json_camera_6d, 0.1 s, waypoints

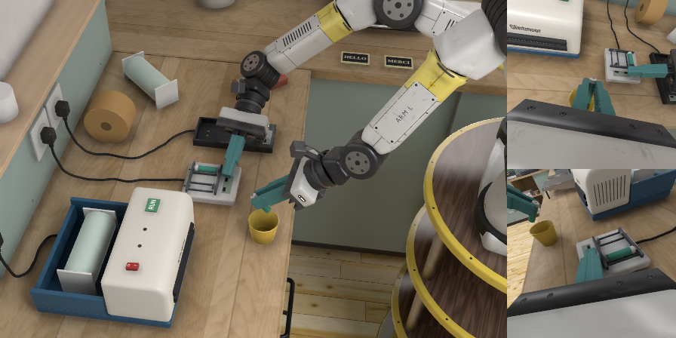R -57 6 1502, -28 91 -31, -95 -23 20, 0. L 14 60 1351, -70 33 63, 29 -68 68, 13. Camera 1100, 2 -71 -71
{"right": {"position": [-0.057, 0.006, 1.502], "rotation": [-0.109, -0.348, -0.931, -0.954, -0.228, 0.196], "gripper": 0.000}, "left": {"position": [0.014, 0.060, 1.351], "rotation": [-0.651, -0.658, -0.379, 0.288, -0.675, 0.679], "gripper": 0.013}}

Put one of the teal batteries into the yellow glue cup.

{"right": {"position": [-0.056, 0.011, 1.509], "rotation": [-0.118, -0.324, -0.939, -0.954, -0.226, 0.198], "gripper": 0.000}, "left": {"position": [0.020, 0.063, 1.348], "rotation": [-0.634, -0.670, -0.386, 0.294, -0.671, 0.681], "gripper": 0.000}}
